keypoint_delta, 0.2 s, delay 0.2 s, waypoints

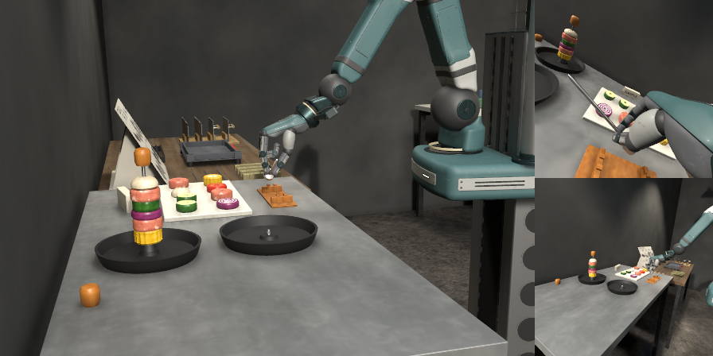R 1 267 1320, -20 96 -20, -98 -21 -1, 0, tips 16 38 124, 16 54 125, 6 44 63. Base. Camera 1200, -1 21 98, 100 3 0

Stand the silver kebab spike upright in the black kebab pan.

R513505449471457413472454421t501509497i501491497m500500500
